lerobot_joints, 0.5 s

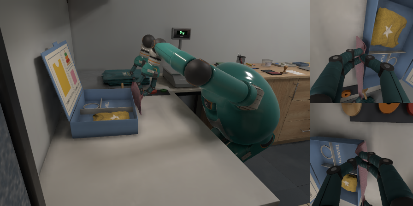R joints 135 79 -66 112 97 -98 -116, 539 -200 892, 30 0 -95, -95 -1 -30, 0, tips 0 -7 144, 12 3 145, -12 1 145. L joints 148 48 -77 97 -83 95 81, 536 0 894, 30 0 -95, 95 -1 30, 0, tips 0 5 145, 12 -5 146, -12 -6 147. Torso joints 224. Base. Camera 732 903 1243, -25 -88 -40, -97 26 4
{"right_j1.pos": 135.0, "right_j2.pos": 79.1, "right_j3.pos": -66.0, "right_j4.pos": 111.7, "right_j5.pos": 97.2, "right_j6.pos": -97.8, "right_j7.pos": -116.1, "right_grip.pos": 0, "right_thumb_x.pos": 0.0, "right_thumb_y.pos": -7.0, "right_thumb_z.pos": 144.0, "right_index_x.pos": 11.5, "right_index_y.pos": 2.6, "right_index_z.pos": 145.4, "right_middle_x.pos": -11.5, "right_middle_y.pos": 1.4, "right_middle_z.pos": 145.2, "left_j1.pos": 147.6, "left_j2.pos": 47.5, "left_j3.pos": -76.7, "left_j4.pos": 96.8, "left_j5.pos": -82.9, "left_j6.pos": 94.7, "left_j7.pos": 81.4, "left_grip.pos": 0, "left_thumb_x.pos": 0.0, "left_thumb_y.pos": 5.4, "left_thumb_z.pos": 145.4, "left_index_x.pos": 11.5, "left_index_y.pos": -5.3, "left_index_z.pos": 146.0, "left_middle_x.pos": -11.5, "left_middle_y.pos": -5.6, "left_middle_z.pos": 146.9, "t1.pos": 224.0, "forward.pos": 0.0, "left.pos": 0.0, "turn_left.pos": 0.0}

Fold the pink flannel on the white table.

{"right_j1.pos": 135.7, "right_j2.pos": 81.3, "right_j3.pos": -66.9, "right_j4.pos": 115.9, "right_j5.pos": 98.9, "right_j6.pos": -96.5, "right_j7.pos": -113.7, "right_grip.pos": 0, "right_thumb_x.pos": 0.0, "right_thumb_y.pos": 20.4, "right_thumb_z.pos": 126.1, "right_index_x.pos": 11.5, "right_index_y.pos": -19.7, "right_index_z.pos": 132.1, "right_middle_x.pos": -11.5, "right_middle_y.pos": -20.1, "right_middle_z.pos": 132.2, "left_j1.pos": 147.5, "left_j2.pos": 48.3, "left_j3.pos": -76.3, "left_j4.pos": 100.8, "left_j5.pos": -82.2, "left_j6.pos": 94.8, "left_j7.pos": 85.1, "left_grip.pos": 0, "left_thumb_x.pos": 0.0, "left_thumb_y.pos": -25.9, "left_thumb_z.pos": 123.6, "left_index_x.pos": 11.5, "left_index_y.pos": 18.2, "left_index_z.pos": 132.1, "left_middle_x.pos": -11.5, "left_middle_y.pos": 20.6, "left_middle_z.pos": 131.6, "t1.pos": 223.8, "forward.pos": -0.1, "left.pos": 0.2, "turn_left.pos": 0.0}
